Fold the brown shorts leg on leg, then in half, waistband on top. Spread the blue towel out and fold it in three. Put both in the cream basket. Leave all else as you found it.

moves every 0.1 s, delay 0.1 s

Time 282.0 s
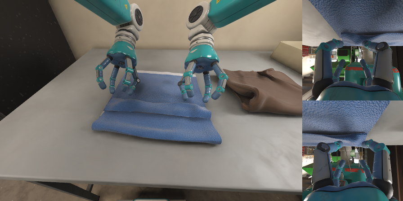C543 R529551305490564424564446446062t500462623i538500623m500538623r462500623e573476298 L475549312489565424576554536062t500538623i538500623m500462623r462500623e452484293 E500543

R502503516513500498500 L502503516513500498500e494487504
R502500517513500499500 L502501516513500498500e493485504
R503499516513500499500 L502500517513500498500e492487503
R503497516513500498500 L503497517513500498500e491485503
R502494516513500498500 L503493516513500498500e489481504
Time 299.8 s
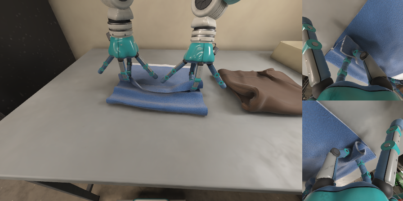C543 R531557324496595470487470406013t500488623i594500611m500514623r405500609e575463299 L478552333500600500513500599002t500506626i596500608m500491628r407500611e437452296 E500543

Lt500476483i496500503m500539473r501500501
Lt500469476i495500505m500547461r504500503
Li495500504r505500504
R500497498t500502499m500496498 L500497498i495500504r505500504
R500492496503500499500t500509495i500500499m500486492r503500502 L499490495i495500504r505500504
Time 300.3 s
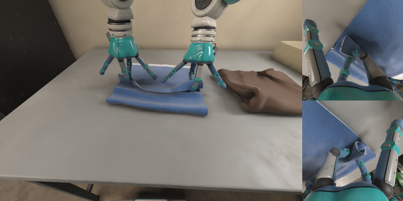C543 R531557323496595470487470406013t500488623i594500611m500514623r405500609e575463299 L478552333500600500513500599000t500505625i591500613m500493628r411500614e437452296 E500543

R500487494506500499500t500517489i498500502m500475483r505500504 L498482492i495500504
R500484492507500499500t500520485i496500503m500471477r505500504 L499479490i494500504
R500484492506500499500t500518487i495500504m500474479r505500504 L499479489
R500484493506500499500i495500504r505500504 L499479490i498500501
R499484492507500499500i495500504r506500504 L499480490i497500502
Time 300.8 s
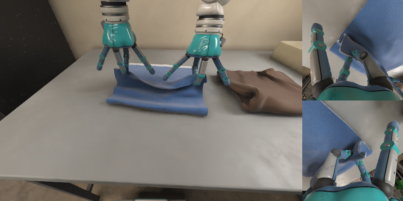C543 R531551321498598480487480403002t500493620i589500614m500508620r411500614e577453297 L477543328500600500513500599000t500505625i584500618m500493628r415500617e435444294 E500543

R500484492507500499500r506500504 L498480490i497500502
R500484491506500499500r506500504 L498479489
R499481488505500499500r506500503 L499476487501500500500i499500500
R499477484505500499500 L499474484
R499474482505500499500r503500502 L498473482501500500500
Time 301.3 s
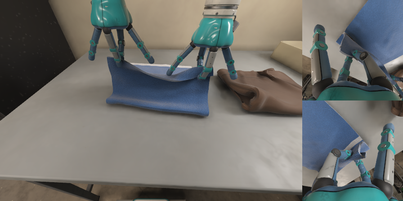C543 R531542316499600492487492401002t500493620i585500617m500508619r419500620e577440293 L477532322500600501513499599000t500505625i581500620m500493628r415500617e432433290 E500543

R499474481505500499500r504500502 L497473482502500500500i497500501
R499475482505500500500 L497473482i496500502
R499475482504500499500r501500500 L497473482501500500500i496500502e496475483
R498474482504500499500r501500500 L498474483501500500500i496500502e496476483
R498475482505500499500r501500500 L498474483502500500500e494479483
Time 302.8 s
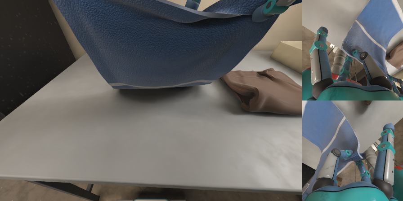C543 R528505290502599513487513402001t500493620i585500618m500507619r424500621e578404267 L473494296501599513513487598000t500505625i575500622m500493628r415500617e420400263 E500543

R499488491 L499487491501500500500e491497493
hold
hold
hold
hold
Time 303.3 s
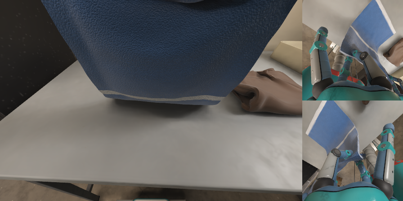C543 R528501287502599514487514402001t500493620i585500618m500507619r424500621e579401263 L472490293501599514513486598000t500505625i575500622m500493628r415500617e417398258 E500543

hold
hold
hold
hold
hold
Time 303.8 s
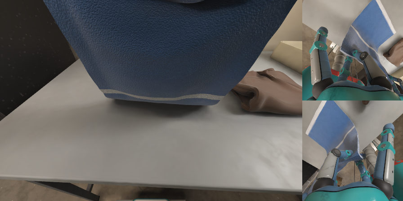C543 R528501287502599514487514402001t500493620i585500618m500507619r424500621e579401263 L472490293501599514513486598000t500505625i575500622m500493628r415500617e417398258 E500543

hold
hold
hold
hold
hold
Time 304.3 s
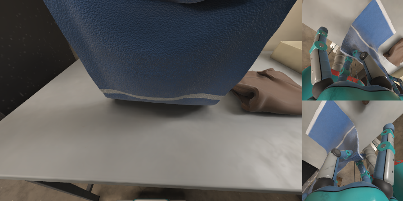C543 R528501287502599514487514402001t500493620i585500618m500507619r424500621e579401263 L472490293501599514513486598000t500505625i575500622m500493628r415500617e417398259 E500543

hold
hold
hold
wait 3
R500500498 L499500498
R500506494 L499506495
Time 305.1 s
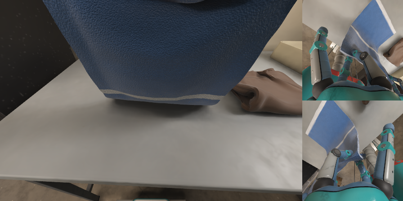C543 R528501287502599514486514402001t500493620i585500618m500507619r424500621e579401263 L472490293501599514513486598000t500505625i575500622m500493628r415500617e417398258 E500543

R499513490 L499513491e502502505
R499517488 L499517488e501505509
R499518488 L498518488e504504507
R499517488 L498518488e508501504
R499516488 L499517488
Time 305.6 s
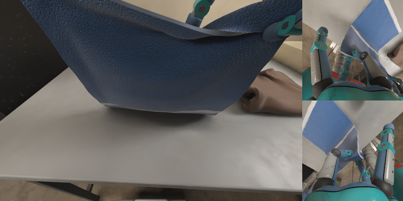C543 R527510282502599514487514402001t500493620i585500618m500507619r424500621e573401265 L472499288501599514513486598000t500505625i575500622m500493628r415500617e418400261 E500543

R499517488 L499517488
R499517488 L499517489
R499517490499500500500 L499517490499500500500
R500517491498500500500 L499517491498501500500
R500517492497500500500 L499517493497500500500
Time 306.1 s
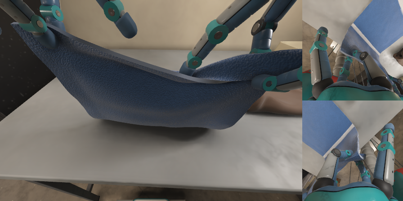C543 R526520276502599513487513402001t500493620i585500618m500507619r424500621e560402267 L471509283501599513513487598000t500505625i575500622m500493628r415500617e426400263 E500543

R499517492496500500500 L498517493497500501500
R499517492497500501500 L498517492497500501500
R499516492497500501500 L499517492497500500500
R499516492497500500500e486513509 L499517493497500500500
R499516494497500500500e488514510 L499516495496500501500
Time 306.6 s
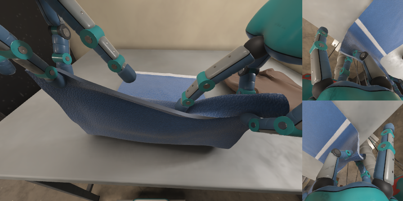C543 R526530272501600507487507401001t500493620i585500618m500507619r424500621e552408272 L470520279501600508514492599000t500505625i575500622m500493628r415500617e433404268 E500543

R501512503495500501500e498512511 L501512505494500501500
R502508512494500501500 L502509516492500501500
R501505517494500501500 L503508522491500501500
R502505517494500501500 L503507522490500501500
R503505516494500501500 L504507520490500501500
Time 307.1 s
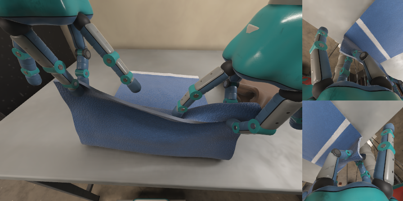C543 R526536276500600497486497401001t500493620i585500618m500507619r424500621e554415279 L471526285499600493514507599000t500505625i575500622m500493628r415500617e429415279 E500543

R502505516494500501500 L503507520491500502500
R502505517494500501500 L503507521491500502500
R502506517494500501500 L503508521491500501500
R502508514494500501500 L503511519490500501500
R502510512495500501500 L502514517490500502500
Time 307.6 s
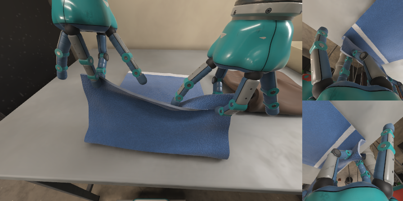C543 R528540285498599485486485402001t500493620i585500618m500508619r424500621e570427288 L473531297496597475513525596000t500505625i575500622m500493628r415500617e424431289 E500543

R501511511496500501500 L503516516490500502500
R501511511496500501500 L503516517490500501500
R502510512496500501500 L502516517490500501500
R501510511496500501500 L502516516490500502500
R501511508 L502517512490500502500
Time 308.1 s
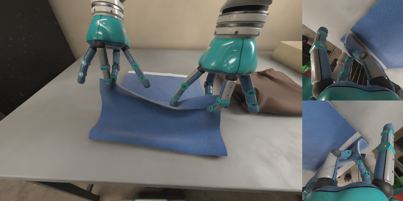C543 R529547292496597476486476404001t500493620i585500618m500508620r424500621e577439293 L474540306493589456512545589000t500505625i575500622m500493628r415500617e427449296 E500543

R501511504498500500500 L502517508491500501500
R500510503498500500500 L501517507492500501500
R500509503498500500500 L501517507492500501500
R500509503498500500500 L502517507492500501500
R500509502498500500500 L502515506493500501500
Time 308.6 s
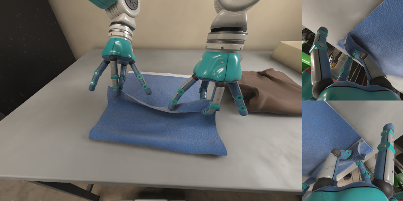C543 R529553294496596472487472405001t500493620i585500618m500508620r424500621e577447296 L475550311492580440511560579000t500505625i575500622m500493628r415500617e435468298 E500543

R500505501 L501509503496501501500
R500501500
hold
hold
hold
hold
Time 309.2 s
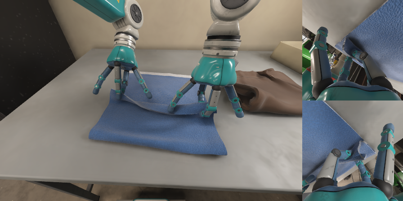C543 R529555295496596471487470405001t500493620i585500618m500508620r424500621e577450296 L475554312490577436511564576000t500505625i575500622m500493628r415500617e441477297 E500543

hold
R501499505503500500500t500514490i501500499m500478483r498500500 L499501499505499499500t500475481i502500499m500542467r499500500
R503500511506500500500t500500498i505500496m500495495r491500496 L499503499511499498500t500495493i510500495m500521485r495500496
R503500511507500499500t500482503i506500496m500516503r483500489 L500501500514500498500t500518498i517500490m500495494r492500494
R502501509508500498500t500477503i508500494m500524503r485500490 L501499502515500498500t500528500i514500491m500475495
R501501509510500499500t500477503i508500493m500526504r488500491 L501499503516500498500t500526500i510500493m500471495
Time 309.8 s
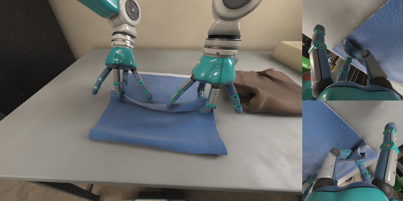C543 R530556299497597477487477404007t500489620i588500615m500509619r416500618e576448296 L475555312492585447511553584001t500508623i584500618m500493626r413500616e436470298 E500543

R501501509510500499500t500488501m500515502 L500499504516500498500i507500494m500476499
R502501511509500499500t500496501m500506501r497500497e489494499 L501498505515500498500t500504499m500489500r497500497e497476498
R502502512508500499500m500501500e496500500 L501498505515500497500m500497501r497500497
R502502513507500499500t500501500r499500499e503504501 L501499506515500497500t500499500i503500497m500500501r497500497
R502502514506500499500e507509502 L501500508514500498500
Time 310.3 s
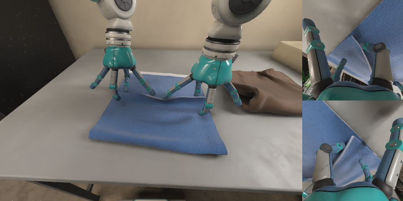C543 R531557306499600494486494401052t500467624i596500609m500532623r405500609e571444296 L476555316496597475513526596052t500533623i593500611m500468623r407500612e433457298 E500543

R502501515 L502501509512500498500i502500498
R502501515 L502501509510500499500
R502500516 L501501511509500499500
R503500515 L502501513507500499500
R502499515 L502500515504500499500i502500498
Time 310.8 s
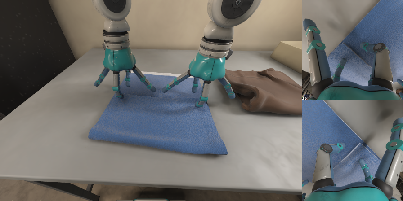C543 R532559314500600499486499401050t500468623i596500608m500532623r404500608e574449297 L476556322499600496513504599051t500532623i593500612m500468623r407500612e435451296 E500543

R502498515 L502500516
R502499515 L502500517
R502498515 L503499517i504500496
R502495515 L503496516
R502492515 L502492515
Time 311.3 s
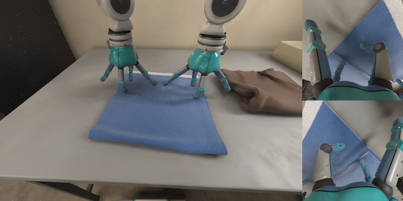C543 R533559323500600499486499401050t500468623i596500608m500532623r404500608e576453297 L478557331500600500513500599051t500532623i592500613m500468623r407500612e435456297 E500543

R501487513 L502487514
R501484512 L502485512
R501488507501500500500 L501489507
hold
R500498499 L500498499
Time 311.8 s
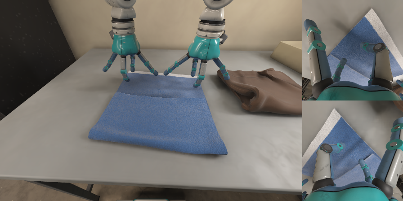C543 R534553330500600500486500401050t500468623i596500608m500532623r404500608e578452297 L479552339500600500513500599051t500532623i592500612m500468623r407500612e436457297 E500543

hold
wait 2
B503500500
B511500500
B517500500
R500500502 L500500502 B513500500
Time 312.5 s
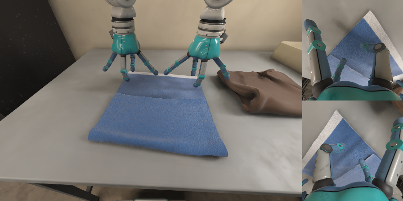C543 R534553330500600500486500401050t500468623i596500608m500532623r404500608e578452298 L479551339500600500513500599051t500532623i592500612m500468623r407500612e436457298 E500543

hold
hold
hold
hold
hold
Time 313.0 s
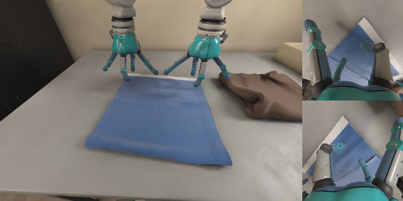C543 R534553330500600500486500401050t500468623i596500608m500532623r404500608e578452297 L479551339500600500513500599051t500532623i592500612m500468623r407500612e436457298 E500543

hold
hold
hold
hold
R501501508499500500500t500501500m500499500 L501501507499500500500t500496500m500505500
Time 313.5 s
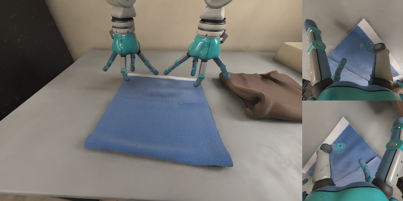C543 R534553330500600500486500401050t500468623i596500608m500532623r404500608e578452297 L479552339500600500513500599051t500532623i592500612m500468623r407500612e436457297 E500543

R503503517t500508498i499500501m500489497r502500502 L503503515
R503505521498500500500t500503500i501500500m500497500r499500500 L503505519499500500500t500496500m500504500
R503505521t500507498i500500501m500491498r501500501 L503505519498500501500t500494498i504500497m500509497r497500497
R503504520499500501500t500515494i497500503m500480492r503500502 L503505518t500499500i504500496m500501500r496500497
R503504519499500501500t500503499i499500501m500496499r500500499 L503504516499501500500i503500497r498500498
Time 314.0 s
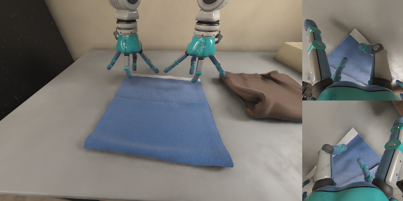C543 R536556339500600497486497401040t500473622i597500608m500526622r404500609e576459298 L480554346499600497513503599040t500527622i592500612m500474623r407500612e440467297 E500543

R502506511t500495503m500506503r497500497 L502505509i502500498r497500497
R500507503t500491504i502500498m500512505r498500498 L500507503r498500498
R499506499 L500507500i501500499m500499500
R500506499r498500498 L500506499
Rt500499500i502500498r498500498 L500503499
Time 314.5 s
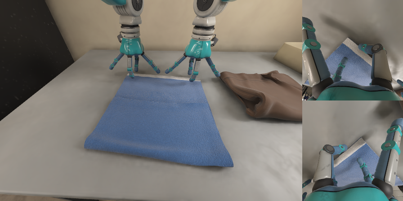C543 R536560344499600496486496401039t500474623i595500610m500526623r408500613e574466299 L480558351499600496514504599040t500527623i596500609m500474623r404500609e446477296 E500543

R500500499
Ri503500497
hold
Rr496500497
Ri502500498
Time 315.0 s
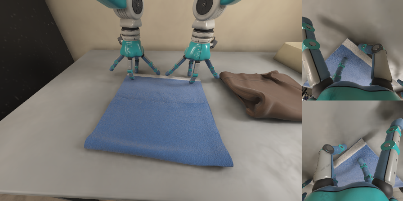C543 R536561344499600496486496401041t500473623i594500610m500527623r410500614e574467299 L480559351499600496514504599041t500527623i596500608m500473623r404500609e446478296 E500543

hold
Rr497500497 L500498500
Rr497500497
Rr497500497 L501498499
hold
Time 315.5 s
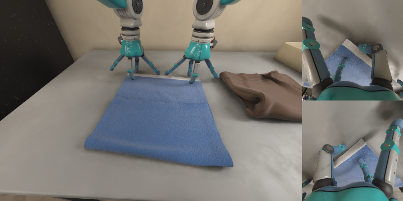C543 R536561344499600496486496401041t500473623i594500611m500527623r407500612e574467299 L480559351499600496514504599041t500527623i596500608m500473623r404500609e447478295 E500543

hold
R500502500 L500502499
R500504500 L500504500
R500503499 L499503500
hold
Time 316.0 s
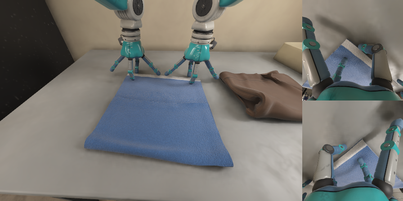C543 R536562344499600496486496401041t500473623i594500611m500527623r407500611e574468299 L481560351499600496514504599041t500527623i596500608m500473623r404500609e447480295 E500543

hold
R500501498499500500500t500504500m500497500r497500497 L500501498499500500500t500497501m500503501
R500501497498500500500t500505500m500496500 L500500497t500496501m500504501
R500501496 L499501496498500501500m500504500
R500501495499500500500t500505500m500496500 L499501495t500495500m500506500
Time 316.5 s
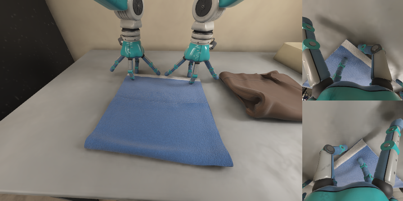C543 R536562344499600495486495401036t500476623i594500611m500525623r407500611e574468299 L481560351500600495514505599037t500525623i596500608m500474623r404500609e447480295 E500543

R500501495498500500500t500504500m500496500 L500501495t500495500m500506500
R499501495t500504501m500497501 L499501495498500500500t500495500m500505500
R499501495498500500500t500504501m500497501 L499501495t500495500m500505500
R500501495t500504500m500496500 L500501495498500500500t500495500m500505500
R500502495498500500500t500505500m500496500 L499501495498500500500t500495500m500505500
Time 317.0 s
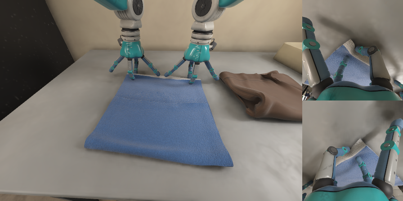C543 R536562342499600493486493401024t500482623i594500611m500519623r407500612e574468299 L480560350499600493513507599023t500518623i596500608m500482623r404500609e447479295 E500543

R500502495497500500500t500505500m500496500 L499501495498500500500t500495500m500505500
R500501495497500501500t500504500m500496500 L500501496497500501500t500496500m500505500
R501501495497500501500t500504500m500496500 L500501496497500501500t500496500m500504500
R501501496497500500500t500504501m500497501 L500501496497501500500t500496500m500505500
Rt500504501m500497501 Lt500496500m500505500
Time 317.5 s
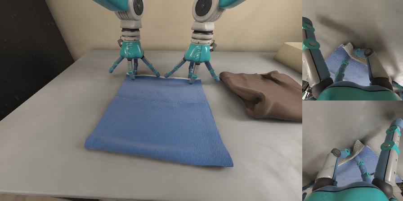C543 R536562341498599489486489402009t500490623i594500611m500512622r407500612e574469299 L480560348498599489513511598009t500510623i596500608m500488623r404500609e448481295 E500543

Rt500504500m500496500 L500501497499500500500t500495500m500505500
R500501498499499500500t500505500m500495500 Lt500494500m500506500
Rt500506500m500494500 Lt500494497m500509496
Rt500507499m500498499 L500502498t500484490i497500502m500524485r504500503
Rt500508495i502500498m500489494r497500497 Lt500475481i495500504m500535471r505500504
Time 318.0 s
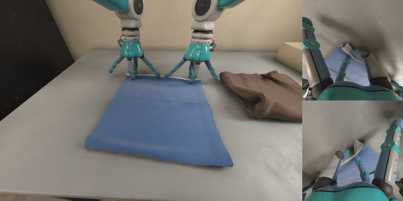C543 R536562341498599487487487402004t500494625i594500610m500511625r407500612e574469299 L480560348499599487514513598004t500508625i596500608m500490625r404500609e449482295 E500543

Rt500519488i499500500m500474484r499500499 Lt500473480i495500504m500537468r505500504
Rt500526480i497500502m500463471r502500501 Li495500504r505500504
Rt500528478i495500504m500462468r504500503 Li495500504r505500504
Ri496500503r504500503 Li494500504r506500504
Ri497500502r503500502 Li494500504r506500504
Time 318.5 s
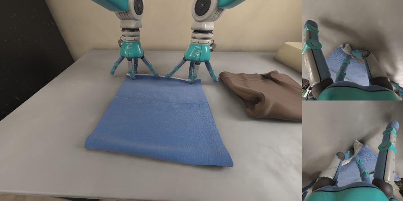C543 R536562340498599487487487402001t500495624i589500615m500510624r411500615e574469299 L480560348499599487514513598001t500506623i590500614m500492624r411500614e449482294 E500543

Li494500504r506500504
Li494500503r506500503
Ri501500499r499500500 Li494500503r506500503
R500497495 L499496496i494500503r505500503
R500490491 L499490493r505500503
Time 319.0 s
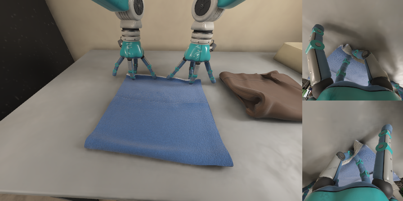C543 R536562340498599487487487402001t500495624i583500619m500510624r416500618e574469299 L480560348499599487514513598001t500506623i581500619m500492624r419500619e449482294 E500543

R499484490501500500500i503500498 L498484491501500500500i497500502
R499482490502501500500r502500501 L498482490502500500500i497500502r502500501
R499482490 L498482490i498500501
R499483490501500499500 L499483490501500500500
R499483491r503500501 L499482491
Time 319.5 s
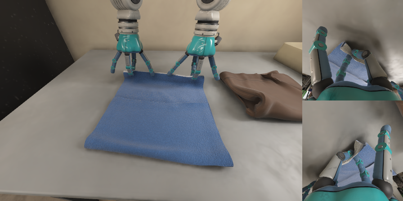C543 R535555336498599489486489402001t500496624i582500620m500510624r417500619e578461298 L480553343498599489514511598001t500506623i576500622m500492624r424500622e441468297 E500543

R498482490501500500500r503500501 L499482491501500500500r501500500
R498483486502500500500r503500502 L498483487502500499500
R498485481504500499500r504500502 L497485481504500499500
R497485477504500499500 L497485477505500499500
R497485475504500500500r501500500 L497485476504500500500e493469494
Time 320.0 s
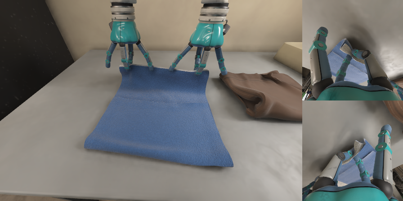C543 R534546329499600493486493401001t500495624i582500619m500510624r421500620e580450296 L479544337499600493514507599001t500506624i575500622m500492624r425500622e434455297 E500543

R498486476505500500500r501500500e499474492 L497486477504500500500e495469492
R498486477505500499500m500463469r502500501 L496486477505500499500
R497486477504500499500r502500501 L496485477505500499500
R497486476504500499500 L496486477504500499500
R498493477505500499500 L497492478505500499500
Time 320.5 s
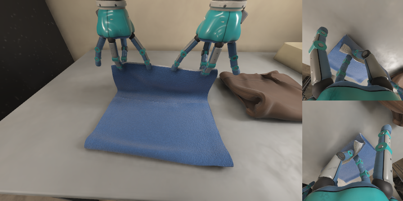C543 R532539317500600502486502401001t500495624i582500619m500509624r424500622e580436292 L477537324500600502514498599001t500507624i575500622m500492624r424500622e431438292 E500543

R497501477506500499500 L497500477506500499500
R497506477506500499500e485491498 L496506477506499500500
R498507476506500499500e490499501 L497507477506500500500e520485490
R498507477507500499500e491502502 L497506477506500499500e520487490
R497507477507500499500 L496506477506500499500e522489490
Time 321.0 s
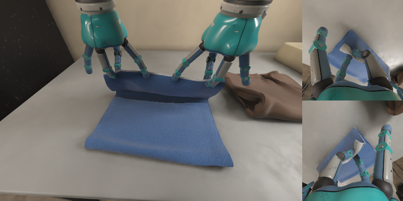C543 R531540304502599513487513402000t500495624i582500619m500509624r424500622e575430289 L476538313502599513514487598001t500507624i575500622m500493624r424500622e436427287 E500543

R498509480506500499500 L496509480506500499500e519496494
R499513485505501499500 L497512485505499499500m500535469e508507502
R499515489504501499500t500528478 L498514488504499500500e495516510
R498515490504500499500 L498515489504500500500
R498515489504500499500 L498515489504500499500
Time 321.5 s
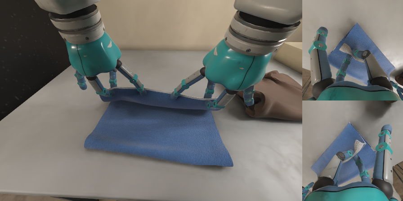C543 R529546295503597523487524404000t500495624i583500619m500509624r424500622e568434292 L474544303503597523513477596000t500507624i575500622m500493623r424500622e442427286 E500543

R499514488504500499500 L499514488504500499500
R499509491503500500500e498518506 L499509492504500499500
Re502510503
hold
hold
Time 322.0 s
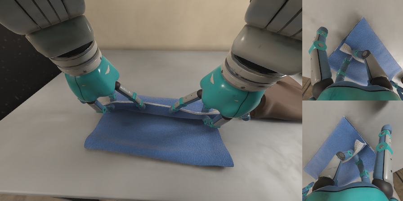C543 R529552291504596529487529405000t500495625i583500619m500509623r424500622e566443295 L473551299504596529513470595000t500507624i575500622m500493623r424500622e438436291 E500543

L500499499
hold
hold
R500499500
hold
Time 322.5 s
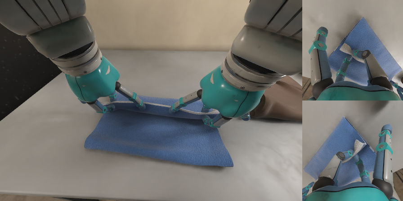C543 R529552291504596529487529405000t500495625i583500619m500509623r424500622e566443295 L474551299504596529513470595000t500507624i575500622m500493623r424500622e438436291 E500543

hold
R500500496497500500500 L499500497497500501500
R499501493494500501500t500522483i504500497m500470476r497500498 L498501493493500501500t500479484i503500499m500529476r497500499e501499499
R498501491491500501500t500503494i509500494m500490491r488500494 L499501492491500501500t500497494i512500494m500509491r489500494e496501501
R499501491489500501500t500485499m500511499r483500490 L499501491489500502500t500514499i513500492m500487499r485500491e491503503
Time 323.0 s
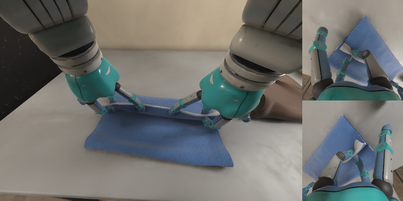C543 R529553290503597524487525404001t500495625i583500619m500509624r424500622e567443295 L473551298503597524514475596001t500507624i576500622m500493623r424500622e439435291 E500543

R499502490489500502500t500485498i513500490m500518500r485500490 L498502490488500502500t500518500i514500491m500481500r486500491e490507504
R498503489488500502500t500480500i509500492m500521502r490500492 L499503489489500501500t500519501i511500492m500478501r488500491e487510505
R498503488488500502500t500488500m500512501r494500495 L499503487489500501500t500509500i508500494m500487501e485513506
R497502487489500502500t500495501i503500497m500504501r495500495 L498502486488500502500t500502500i505500496m500495501e485514506
R498502486489500501500i502500498r497500497 L498502486489500502500
